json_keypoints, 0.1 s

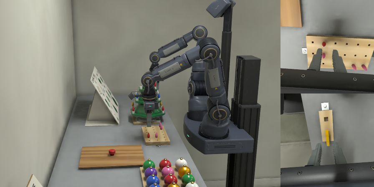R 323 -308 962, 0 0 -100, 100 0 0, 26. L 421 234 940, 0 0 -100, -3 -100 0, 24. Base. Camera 605 1850 1524, -8 -96 -26, -100 9 0
{"right": {"points": [323.6, -307.9, 1082.1, 300.2, -308.4, 962.2, 346.0, -308.2, 962.0]}, "left": {"points": [421.7, 233.7, 1060.5, 420.6, 211.8, 940.5, 422.1, 255.4, 940.5]}, "base": [0.0, 0.0, 0.000]}

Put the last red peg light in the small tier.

{"right": {"points": [323.5, -307.7, 1082.1, 300.2, -308.3, 962.2, 346.0, -308.1, 962.1]}, "left": {"points": [422.7, 243.5, 1029.2, 423.0, 221.5, 909.2, 423.2, 265.2, 909.1]}}
